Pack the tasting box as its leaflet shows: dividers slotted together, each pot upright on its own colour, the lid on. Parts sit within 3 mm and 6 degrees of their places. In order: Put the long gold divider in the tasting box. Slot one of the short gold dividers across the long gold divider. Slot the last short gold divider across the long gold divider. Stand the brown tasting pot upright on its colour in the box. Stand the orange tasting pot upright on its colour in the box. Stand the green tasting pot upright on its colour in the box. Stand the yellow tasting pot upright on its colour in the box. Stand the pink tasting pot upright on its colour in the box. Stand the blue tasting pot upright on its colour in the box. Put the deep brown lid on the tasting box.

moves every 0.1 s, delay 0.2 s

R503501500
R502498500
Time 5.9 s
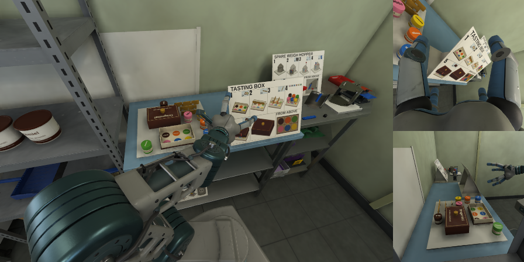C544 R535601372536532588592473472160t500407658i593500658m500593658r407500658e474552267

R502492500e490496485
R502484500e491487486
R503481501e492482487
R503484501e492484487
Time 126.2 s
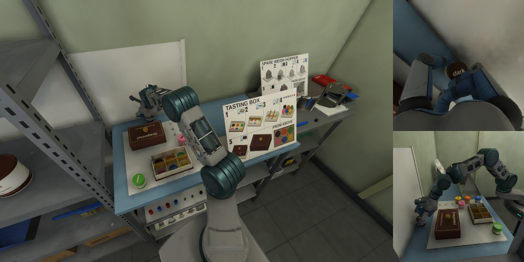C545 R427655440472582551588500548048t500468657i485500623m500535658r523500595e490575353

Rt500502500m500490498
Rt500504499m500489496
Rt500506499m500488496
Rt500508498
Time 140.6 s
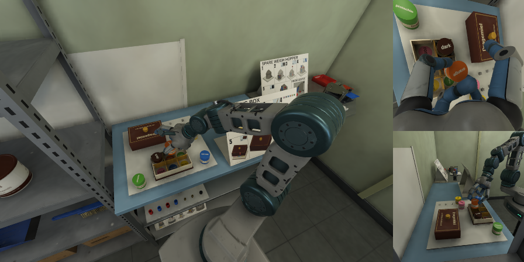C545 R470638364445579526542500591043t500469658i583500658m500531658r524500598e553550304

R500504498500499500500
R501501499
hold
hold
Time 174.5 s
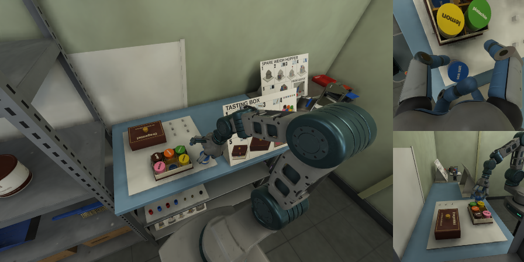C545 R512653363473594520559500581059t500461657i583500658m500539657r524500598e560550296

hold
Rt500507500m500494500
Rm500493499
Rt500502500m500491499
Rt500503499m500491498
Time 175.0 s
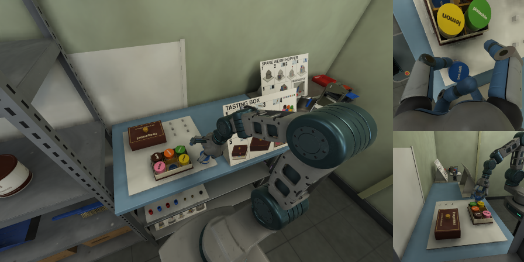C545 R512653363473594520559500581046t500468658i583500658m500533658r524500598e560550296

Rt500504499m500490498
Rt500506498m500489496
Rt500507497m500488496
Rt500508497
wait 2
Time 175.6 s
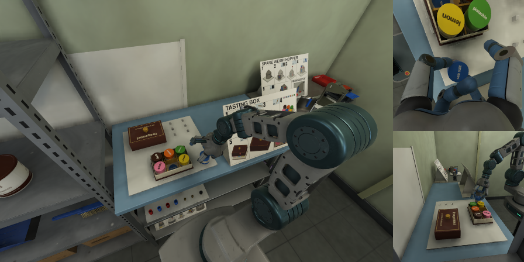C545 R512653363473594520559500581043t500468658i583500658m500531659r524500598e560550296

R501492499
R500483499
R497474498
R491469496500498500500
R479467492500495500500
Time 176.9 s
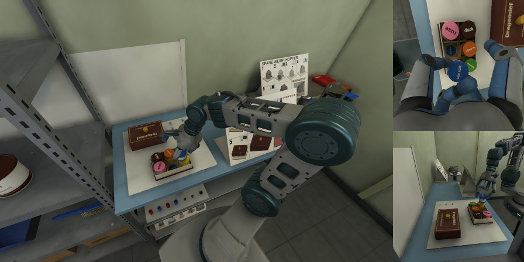C545 R480635353469594514542500591043t500469658i583500658m500531659r524500598e556550301

R494516497500498500500
R500510498500499500500
R502504499
hold
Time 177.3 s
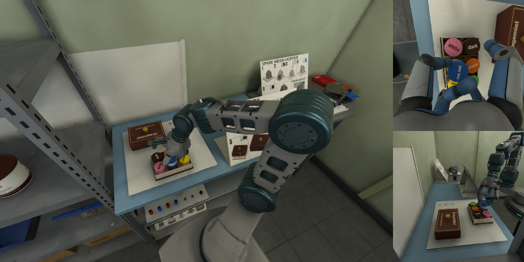C545 R474641351469594513539500592043t500469658i583500658m500531659r524500598e551550305

hold
R501504500
R502508500
R502513499
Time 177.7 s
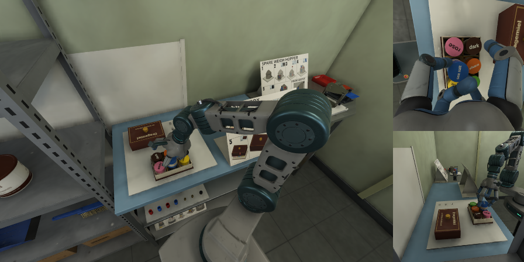C545 R474642351469594513539500592043t500469658i583500658m500531659r524500598e551550305

R502516499
R501516499
R501514499
R501511498
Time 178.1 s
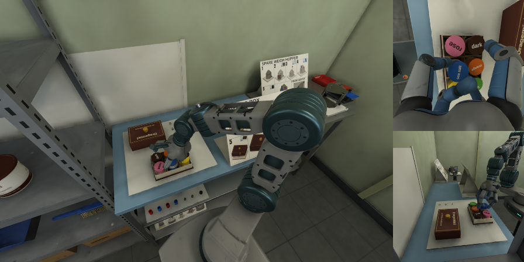C545 R474647351469594513539500592043t500469658i583500658m500531659r524500598e549550307

R501508498
R501505499
R501502499
hold
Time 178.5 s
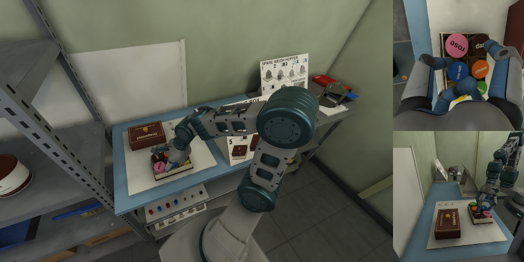C545 R474652351469594513539500592043t500468658i583500658m500531659r524500598e547550308

hold
Rt500490499m500506500
Rt500491499m500505499
Rt500492498
Rt500495500m500507500
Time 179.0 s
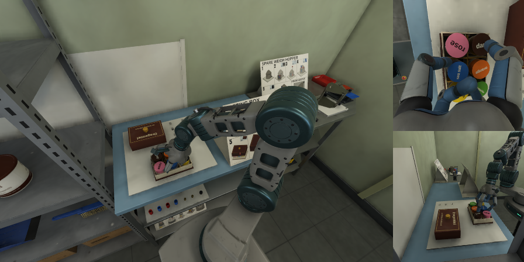C545 R474652351469594513539500592052t500462657i583500658m500533658r524500598e547550308

Rt500499501m500504501
Rt500501501m500504501
Rt500502501m500505502
Rm500505502
Rm500506502
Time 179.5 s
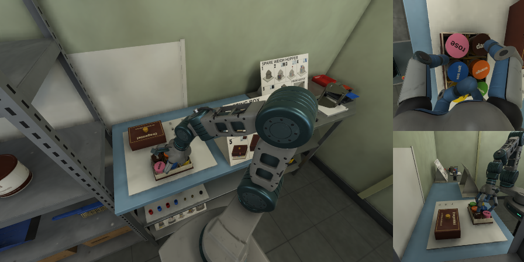C545 R474651351469594513539500592058t500460658i583500658m500537659r524500598e547550308

hold
Rm500506501
Rm500507501
R502500500
R502493500
R500485502
R489482512501500502500m500499499
R478483525502500504500t500501500m500496498
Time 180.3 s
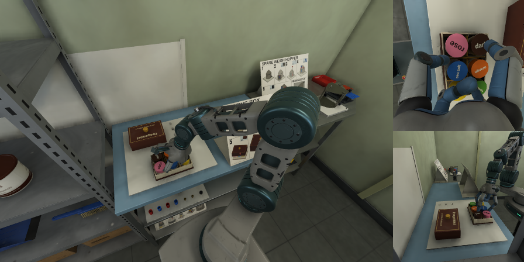C545 R474648351469594513539500592064t500460658i583500658m500543659r524500598e548550307

R471487534502499506500
R470489536503499507500
R470490537504500509500
R470490537504500510500
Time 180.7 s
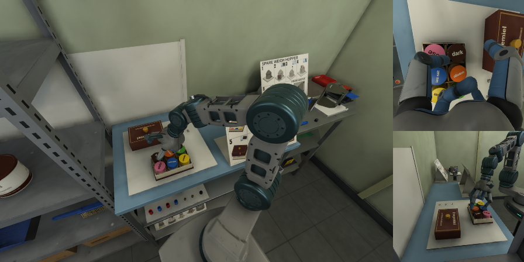C545 R463642364462591515538501592060t500461658i583500658m500540658r524500598e541551313

R470491537504500510500
R470491537505500509500
R470492536505499509500
R471492535504499508500
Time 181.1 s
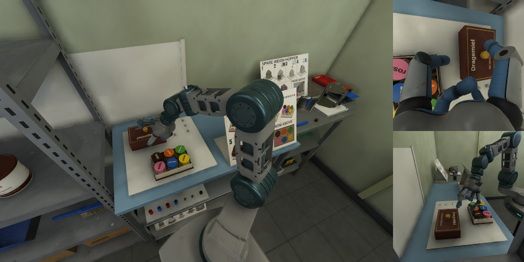C545 R449638381450584520538500593060t500461658i583500658m500539658r524500598e533553322

R474494532503500507500
R478497526502500506500e479516528
R484502518502500504500e483515523
R492506512502500503500
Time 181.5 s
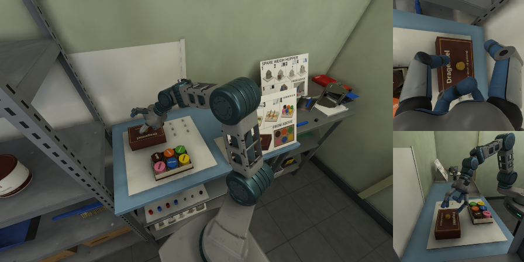C545 R437635395442578522537501593060t500461658i583500658m500539658r524500598e525557332

R496506505
hold
hold
hold
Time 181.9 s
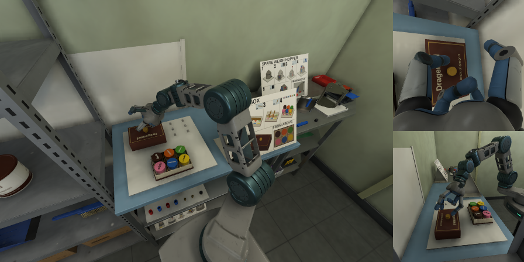C545 R434637398440577523537500593060t500461658i583500658m500539658r524500598e523560335

R501506499
R502512499
R502518498
R502519499
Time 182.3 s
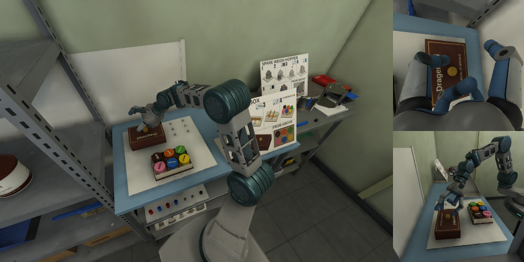C545 R434639398440577523536500593060t500461658i583500658m500539658r524500598e522560336

R501517499
R501514499
R501507498
hold
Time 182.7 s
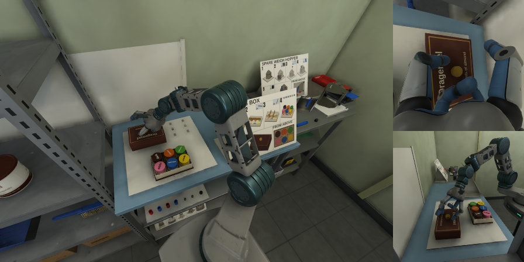C545 R434646399440577523537500593060t500461658i583500658m500539658r524500598e520562338

hold
hold
Rt500510500m500494501
Rt500506503m500495501
Rt500507502m500495501
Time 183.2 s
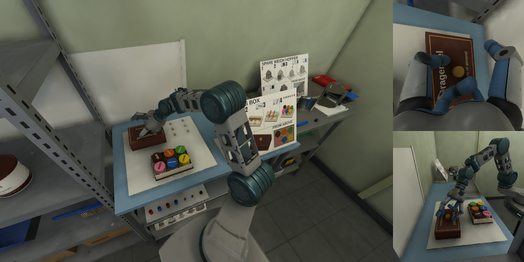C545 R434647398440577523537500593057t500463658i583500658m500538658r524500598e520562338

Rt500509500m500495501
R501501499t500512498m500495501
Rt500512498m500495501
Rm500494500
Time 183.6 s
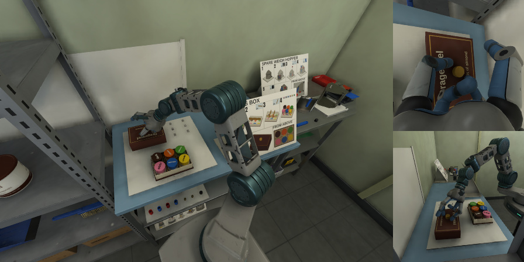C545 R434647398440577523537500593038t500475659i583500658m500532659r524500598e520562338

Rm500493499
Rt500503499m500492499
Rt500501500m500492499
Rm500492499
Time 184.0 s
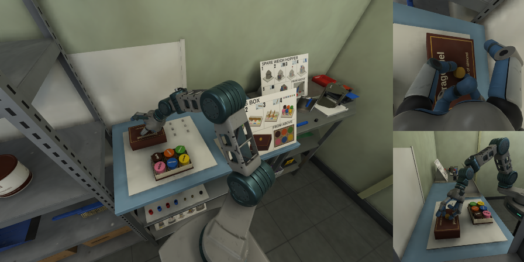C545 R434647398440577523537500593024t500482658i583500658m500525659r524500598e520562338

Rm500491498
Rt500502499m500490496
Rt500503498m500488495
R501499499t500504497
R501493499t500506496m500489495
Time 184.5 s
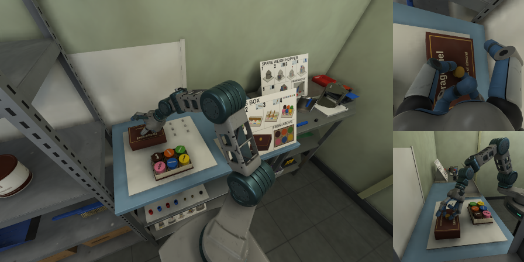C545 R434647398440577523537500593021t500480658i583500658m500521659r524500598e520562338

R501485498t500508496m500489495
R503477496
R507471493
R514468486
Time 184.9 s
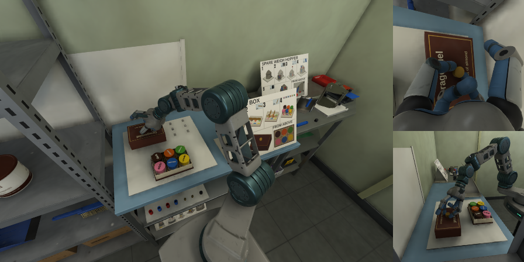C545 R434641398440577523536500593020t500481657i583500658m500520659r524500598e522560336

R520469478
R527476469
R531485464500499500500
R533493462
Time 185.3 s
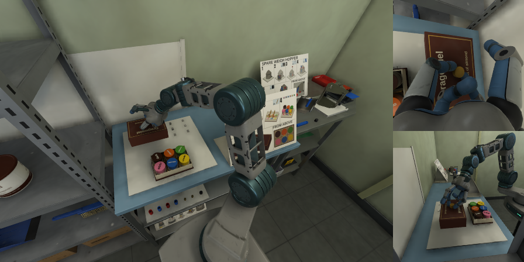C545 R442629390440576524537500593020t500481657i583500658m500520659r524500598e532554325

R534498462
R534501461499499499500
R534502461
R533504463499499500500
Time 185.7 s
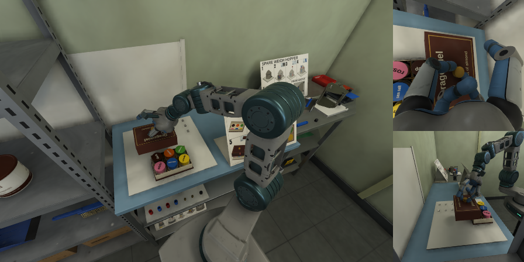C545 R456627374440576523536500593020t500481657i583500658m500520659r524500598e546550311

R531506465
R526510471500499500500
R520514478
R511516487
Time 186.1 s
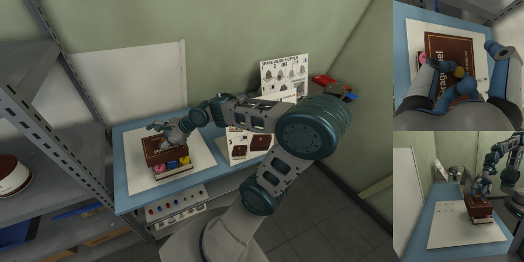C545 R469629360439576523535500594020t500481657i583500658m500520659r524500598e558550299

R505515494
R502510498
hold
hold
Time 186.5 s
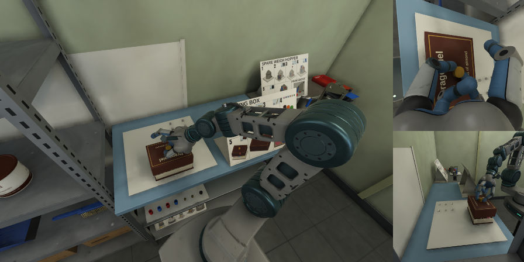C545 R472635357439576522535500594020t500481657i583500658m500520659r524500598e559550297

hold
hold
R501502499501500499500
R501504499501501498500
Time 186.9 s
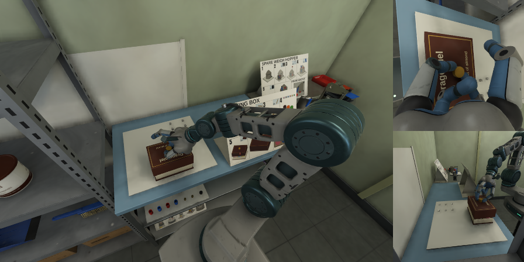C545 R472635357440576522535500594020t500481657i583500658m500520659r524500598e559550298

R500506498501501499500
R501506498
R501506498
R501506499
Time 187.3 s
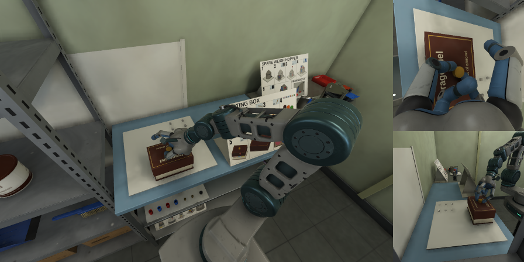C545 R472637357441577524536498593020t500481657i583500658m500520659r524500598e558550298

R501506499
R501506498
R501506498
R501506499
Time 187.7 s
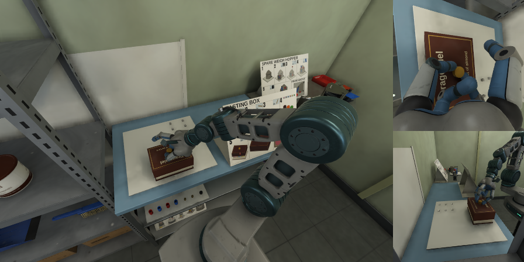C545 R472640357441577524536498593020t500481657i583500658m500520659r524500598e557550299

R501506499
R501505499
R501505499
R501506499
